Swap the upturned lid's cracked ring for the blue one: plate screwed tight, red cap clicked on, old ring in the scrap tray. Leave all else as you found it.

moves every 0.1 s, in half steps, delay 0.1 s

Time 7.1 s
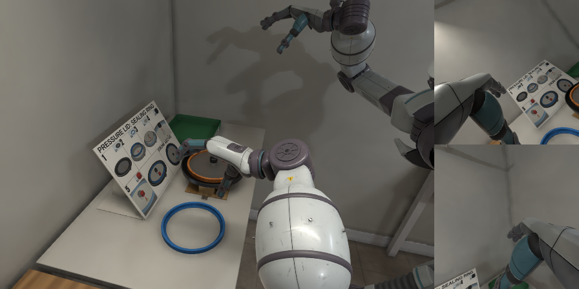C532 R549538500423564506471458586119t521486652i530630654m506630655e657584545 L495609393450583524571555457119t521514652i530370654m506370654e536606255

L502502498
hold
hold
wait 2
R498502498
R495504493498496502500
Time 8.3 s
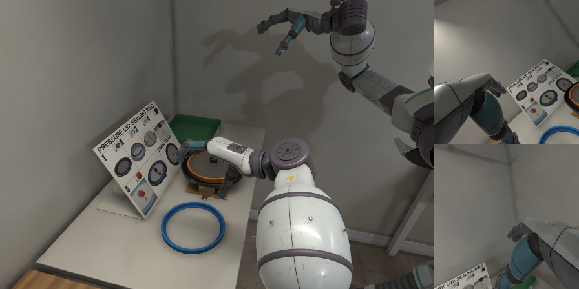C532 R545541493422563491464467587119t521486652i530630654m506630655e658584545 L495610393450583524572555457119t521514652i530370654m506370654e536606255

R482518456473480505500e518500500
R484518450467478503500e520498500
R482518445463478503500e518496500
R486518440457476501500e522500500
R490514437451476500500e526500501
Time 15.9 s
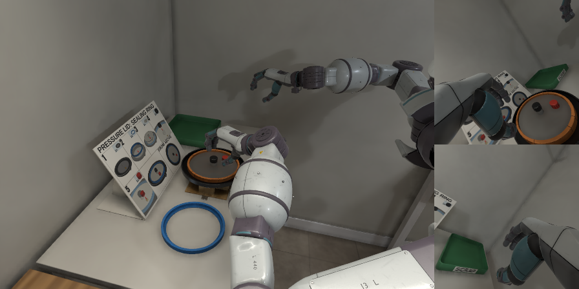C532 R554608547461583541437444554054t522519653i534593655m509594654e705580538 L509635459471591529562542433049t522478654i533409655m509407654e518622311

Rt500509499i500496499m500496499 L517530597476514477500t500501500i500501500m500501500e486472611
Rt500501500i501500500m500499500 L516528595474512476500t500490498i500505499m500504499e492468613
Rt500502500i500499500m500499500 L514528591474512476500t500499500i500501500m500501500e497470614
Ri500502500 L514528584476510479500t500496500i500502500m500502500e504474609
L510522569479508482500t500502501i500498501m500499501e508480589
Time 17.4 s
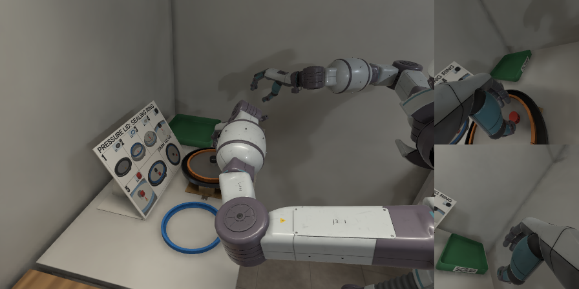C532 R554608547460583540437444554051t522522653i534593654m509594654e705580538 L515653488497600503558504419044t522474654i534410655m509410655e518618351

L502528500e502510498
L500522500
L500520500
L500514500
hold
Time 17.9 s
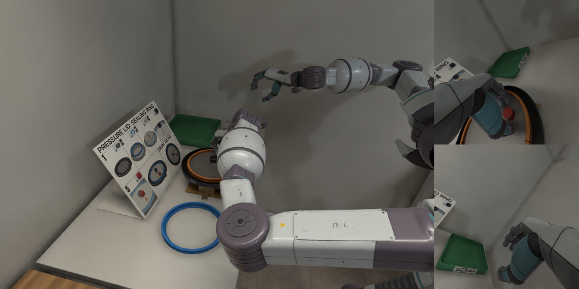C532 R554608546460582540437444554051t522522653i534593654m509594654e705580538 L515659488497600503558504419044t521474653i534410655m509410655e519620350

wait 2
L500504500t500496500i500505500m500504500
L500502500500502500500t500494500i500507500m500506500
L498500500500500500500i500507500
Lt500494500i500507500m500506500
Lt500495500i500507500m500506500
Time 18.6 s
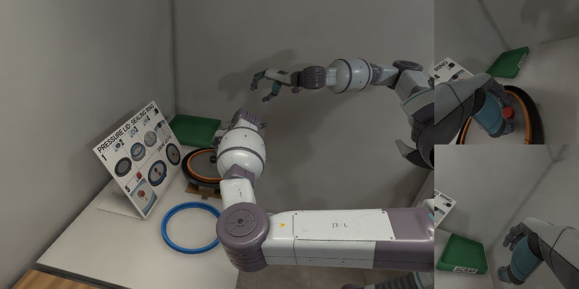C532 R554608546460582540437444554051t522522653i534593654m509594654e705580538 L515659488498600503558503419032t522469653i534417655m509415655e519620351

Lt500495500i500507500m500506500
Lt500500499i500507500m500506500
Li500507499m500506499
Lt500501500i500502499m500506500
Lm500506500
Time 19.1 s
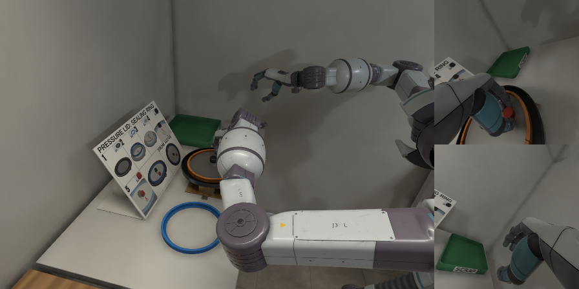C532 R554608547460582540437444554051t522522653i534593654m509594654e705580538 L515659488498600503558504419022t521468653i534425655m509426654e519620350

Lm500505500
Lm500503500
Lt501487497i499507498m499505497
Lt502476493i498513496m499510494
Lt503468489i497517494m499514492
Lt502474492i497514495m499511495
Li497515495
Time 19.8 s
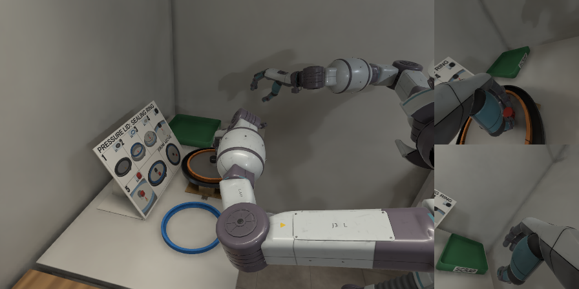C532 R554608547460582540437444554051t522522653i534593654m509594654e705580538 L515659488498600503558504419017t521465653i534425655m509430654e519620350

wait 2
L500492500
L500486500
L500480502t503473491i497516494
L500474500t503470490i497517494m499512494
L500482498
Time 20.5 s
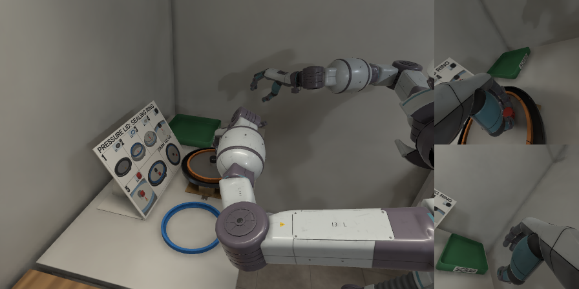C532 R554608547460582540437444554051t522522653i534593654m509594654e705580538 L515655488498600503558504419015t521464653i534426655m508431654e519618351

L500484500
L500484502
L502484500
L502490500
L500496500
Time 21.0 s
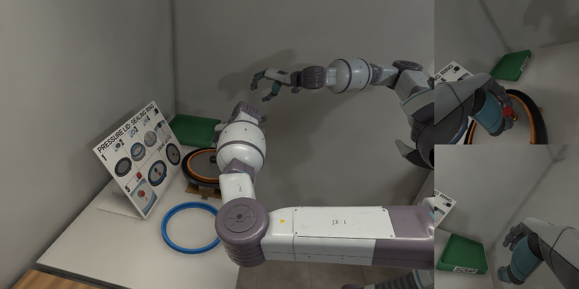C532 R554608547460582540437444554051t522522653i534593654m509594654e705580538 L515651488498600503558504419015t521464653i534425655m507431653e518617351

hold
Li496518493
R498502498 L500496500
R489508485497502504500 L501476496e495482497
R476516469493504505500 L502458488e491474492
R459526449491506506500 L503464454e488484461
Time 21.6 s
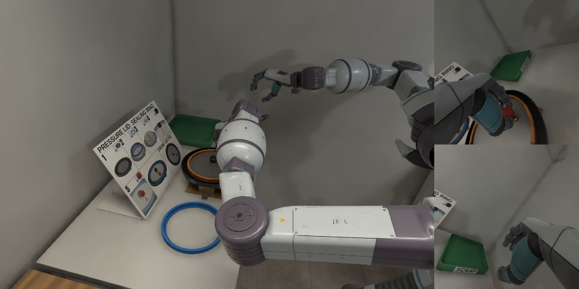C532 R552609545459582539439443555051t522522653i534593654m509594654e702581539 L515648488497600503558504419015t521464653i534425655m507432653e517613351

R450532435489510506500 L506484418m501510495e484498425
R443534427488510508500 L508496398e486506405
R441534427488510508500 L511500394e492508400
R443536427486512507500 L511502394e496508399
R443538429485512503500 L513502395e500506398
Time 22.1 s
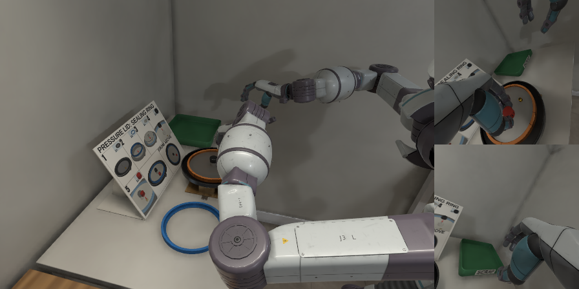C532 R538618526457584534448446566051t522522653i534593654m509594654e676589545 L518644465497600504558505419016t521464653i534425655m509431654e515615326

R441538429486512499500 L513504395e505504397
R441536429485512495500 L511506394e509502396
R439536427482512490500 L511520396e515508397
R439532428480514486500 L511536404e522516400
R440532433482514480500 L508564430t504471490i497519493m499510496e526530422
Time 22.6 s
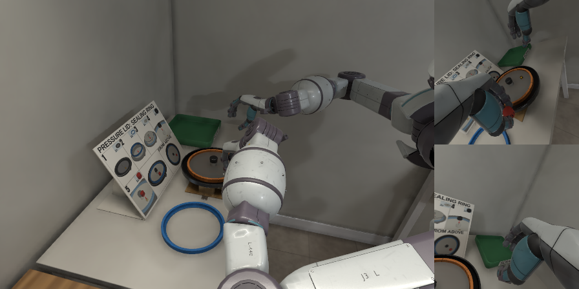C532 R523628506463590524455460579051t522522653i534593654m509594654e643598543 L522647437497600504558505419016t521464653i534425655m509431654e519617299

R443532438480514476500 L504588458t504473491i497518493m499508496e527540448
R444532442481512474500 L502600482t503476493i497516494m499507497e524546470
R446528446481512474500 L499592496t503480494i497515494m499506497e519544486
R448526447481512474500 L500572500t503478493e516534493
R451526447482510476500 L500548498t504475492i497517493m499508496e511524494
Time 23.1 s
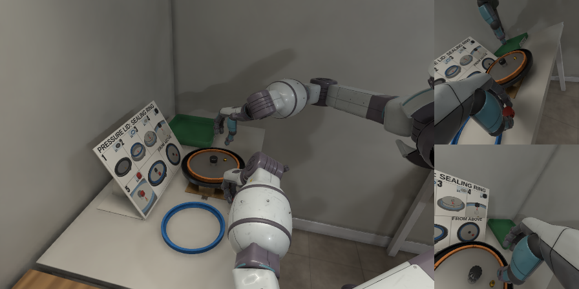C532 R509637489487599510459486590051t522523653i534593654m509594654e612603532 L523670429498600503558504419016t521464653i534425655m509431654e524628291

R462520456486508481500e431490466 L500532498t504472491i497518493m499509496e509516496
R476518469489506485500e453476478 L502528498t504471491i497519493m500510496e507514497
R487504485e476478489 L502514502t504471490i496519493
R496502497
hold
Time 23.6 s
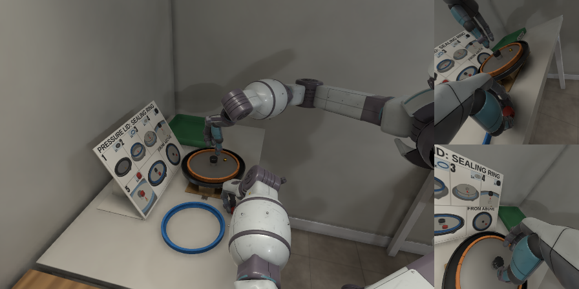C532 R502641479500600500463500593051t522523653i534593654m509594654e601599526 L523676429498600503558504419015t520464653i535425655m509431654e526630291

hold
hold
hold
R500518502e502492502 L500502500t503485497i498510497m499505498
R499536506e505486505 L500500502t499500500i500501500m500501500
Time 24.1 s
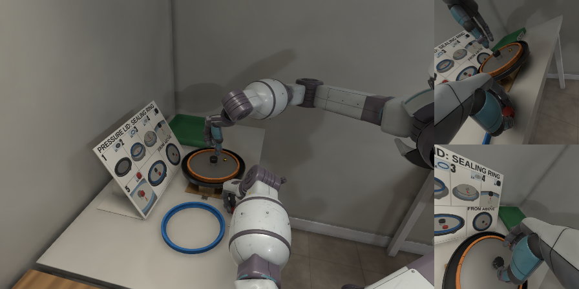C532 R502643480500600500463500593051t522523653i534593654m509594654e601599527 L523676429498600503558504419016t520464653i534425655m509430655e526630291

R498546508e505496503 Lt500501500i500499500m500499500
R498546508e506510501
R499544506 Lt500500499m500499499
R499536506 Lt500501500i500499500m500499500
R499520504 Lt500505500i500495500m500495500
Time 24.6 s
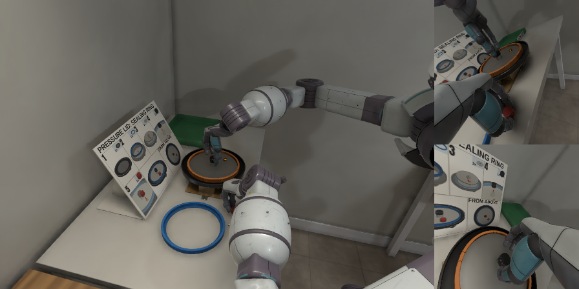C532 R502654482500600500463500593051t522523653i534593654m509594654e603601527 L523676429498600503558504419020t520466653i534423655m509428654e526630291

Lt501508500i499490499m500487499
R502500500 Lt502513500i499488499m500482499
Lt502514500
Rt500501500 Lt502511500
R498500500500502500500t500505500i500496500m500496500 L500500500t501507500
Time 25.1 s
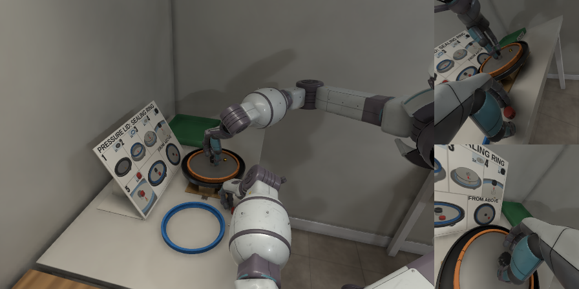C532 R502655482500600500463500593050t522523653i534593654m509594654e603601527 L523676429498600503558504419052t522482653i533410654m509409654e526630291

Rm500495500
Rt500505500i500496500 Lt500501501m500500501
Rt499500500i500496500m500495500 Lt500499501
Rt500499500i500496500m500495500 Lt499498501
Ri500496500 Lt499497500
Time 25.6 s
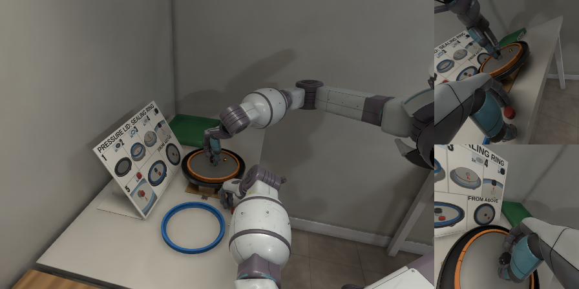C532 R502655482500600500464500593040t521526653i534586654m509585654e603602527 L523676429498600503558504419053t522483654i533410654m509409655e526630291

R500502500i500496500m500495500 Lt499496500
Ri500496500m500495500 Lt499496500
Ri500496500 Lt499496500
Ri500496500m500495500 Lt500496500
Ri500496500m500495500 Lt500496500
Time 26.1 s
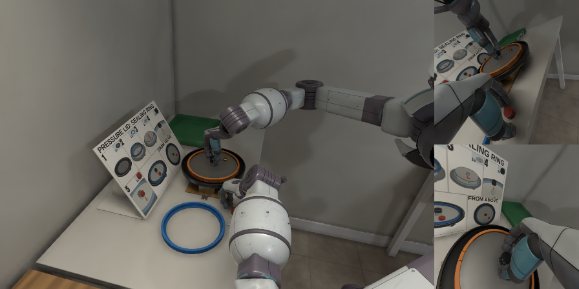C532 R502655482500600500464500593034t521526653i534580654m509579654e603602527 L523676429498600503558504419049t521479654i533410654m509409655e526630291

Ri500496500
Ri500496500m500495500 Lt500497500
Ri500496500m501500500
R500500500i500495500
Ri500495500m500501500 Lt500498499
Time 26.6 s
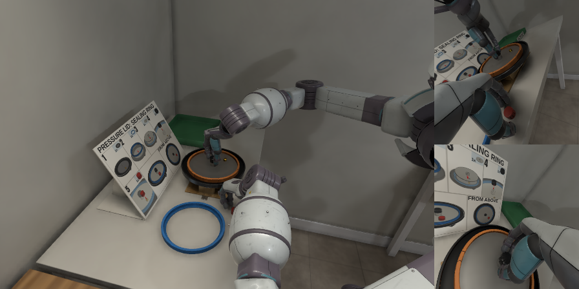C532 R502655482500600500464500593030t522525653i534575655m509576655e603602527 L523676429498600503558503419047t521477654i533410654m509409655e526630291

R500500500500498500500i500495500
R500500500500488500500t500509499i499498499m499497499
R500500500500472500500t501514498i499496498m500494498
R502500498500444500500t501515497m500494497e551484531
R502500500498414500500t500516497i499493498m500494498 Lt500501500
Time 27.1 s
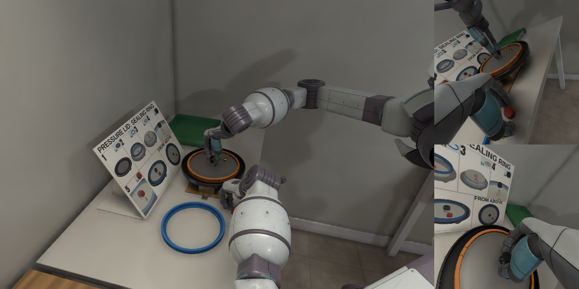C532 R501655481501600501437500578025t523529653i534574655m509575654e608600530 L523676429498600503558504419046t522476653i533410654m509409655e526630291

R502500500498400500500t500517496i498492497m499493497e593482545
R504498503498400502500t499519495i498490496m499491496
R504498503499420504500t499521495i498489496m499490496
R501498504497458504500t499522495i498488496
Lt500500501
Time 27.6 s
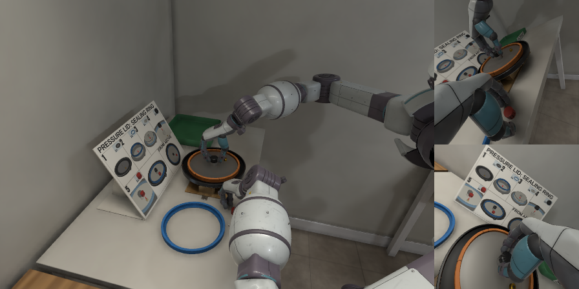C532 R502655481500600500403500523024t523530653i534574654m508575654e625597538 L523676429498600503558504419046t522476653i533410654m509409655e526631291

Rm500490496
hold
Rt499512497i499493498m500494498 L500490500
R500500500500502500500t500501500i500499500m499499500 L500468500
Rt500499500i500501500m499500500 L495446495502498502500
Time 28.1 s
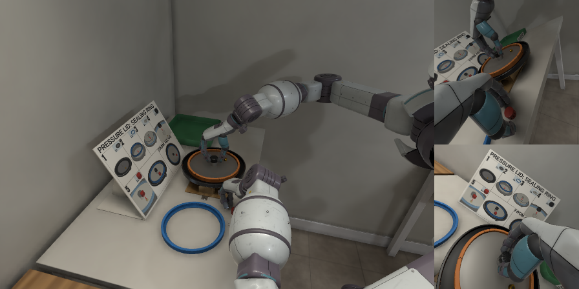C532 R501655481500600500403500524025t523529653i534574655m509575654e625597538 L523673429498600503558504419046t522476654i533410654m509409655e525629291

Rm500501500 L485432485505494507500t500499500e493468484
R496500501t500500499i500501500 L465430471510488512500t500498500e499468463
R485496505500498500500t500499500i500501500m500501500 L444440452515482517500e514480440
R477496512t499497500i500504500m500505500 L433454439516480520500e525490426
R479496524t498496500i500511500m500512500 L428456434518478524500e532494425
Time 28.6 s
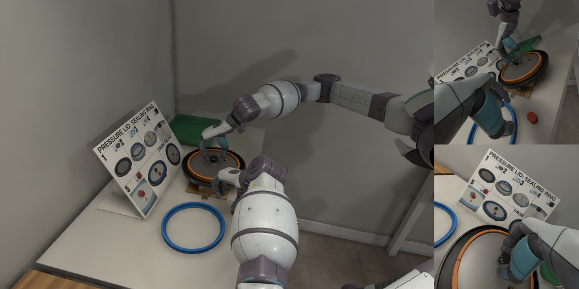C532 R499655483500600500403500523039t525519654i534578655m508579655e624597538 L509655418482597513567522429045t522475654i533410654m509409655e527623279

R480498531t496498499i500514500m500513500 L427458436518478524500e533494429
R471498531 L429458439518478524500e534494433
R461500521t496508499 L428462441518476524500e533496439
R456500503t499511499 L428462441518476524500
R462498486t503513499e464496487 L436466444516480522500
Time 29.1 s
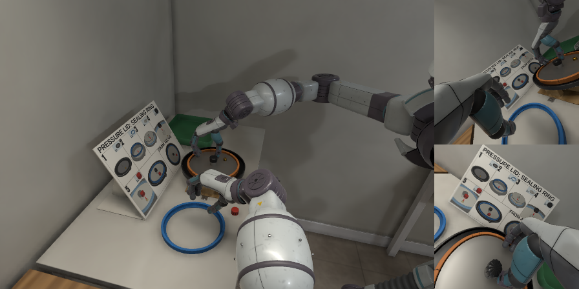C532 R492655489500600500403500523055t515515653i534590655m508590655e620597536 L491644404460589522572545448045t522475654i533410654m509409655e536621262

R471498470t506512500m501500500 L450472455513484517500
R489498463t507508500 L467482471508490512500
R508500461t509502501 L486492487505496507500
R523502466t508496502
R535504478t507490502
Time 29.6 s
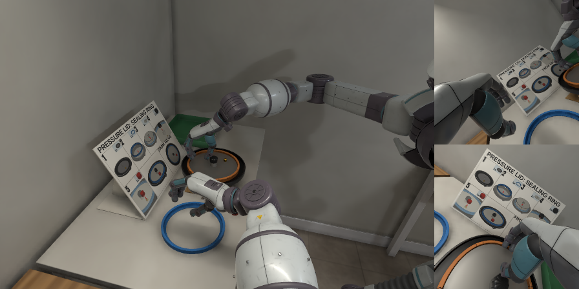C532 R490654480500600500403500523033t522537651i534590655m509590655e616597534 L483640397451583525572555457045t522475654i533410654m509409655e540622256

R542506492t503484503
R543506509t498480503 L502500502
R535506528t492479502e534492513
R517504538t491485500
R498502538t490493499
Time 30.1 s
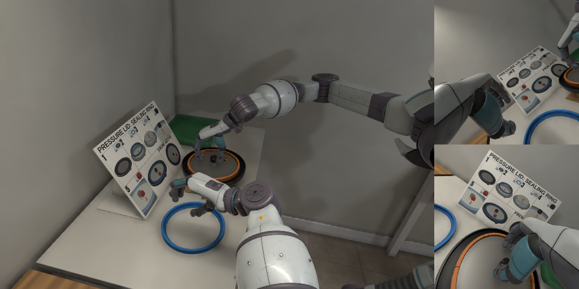C532 R498655484500600500403500523057t525513654i534590655m509590655e623596538 L484639397450583525571555457045t522475654i533410654m509409655e540622257

R481502533t491499499
R467500520t495503500
R462500507t497506500
R463500492t501509500
R467500479t504511500
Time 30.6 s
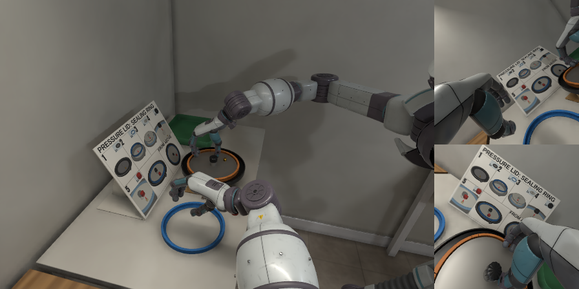C532 R491655488500600500403500523058t513512653i534590655m509590655e619597536 L483640397450583525572555457045t522475654i533410654m509409655e540622257

R480500467t508512501
R498500461t512510501e481498492
R515502458t514504501e491496496
R532504464t514496502
R543504480t512487503
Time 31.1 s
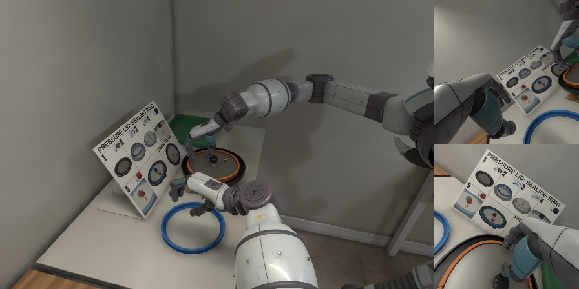C532 R491654479500600500403500522033t526537651i534590655m509590655e616597535 L483640397451583525572555457045t522475654i533410654m509409655e540622257

R547506501t506482503
R539506518500502500500t498481502
R526506532t494484501
R507504536t493490500
R489502536t492495500
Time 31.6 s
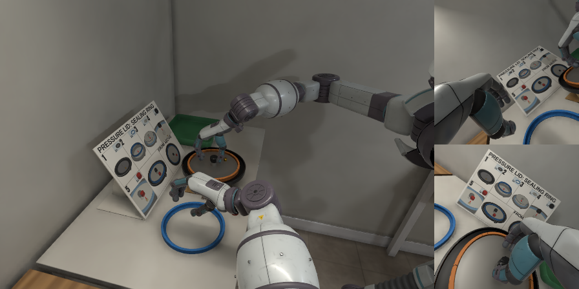C532 R498655484500600500403500524056t529514654i534590655m509590655e624597538 L484640397451583525571555457045t522475654i533410654m509409655e540622257

R474500527t491501499
R464500515t491507499e479492494
R460500504t494511499e469494490
R462498488t500516500
R471498472t505517500
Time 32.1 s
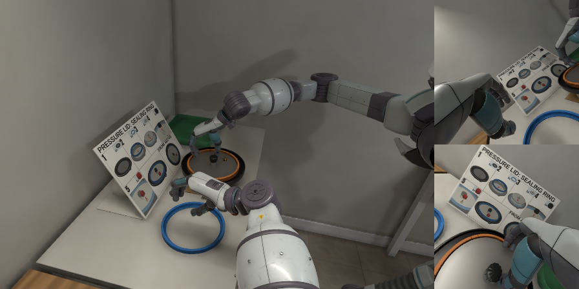C532 R490655487500600500403500523056t513514652i534590655m509590655e619596536 L484640398451583525571555457045t522475654i533410654m509409655e540622257

R487498463t508514500
R506500458t511508501
R524502460t512500502
R538504475t511492502
R545506491t507485503
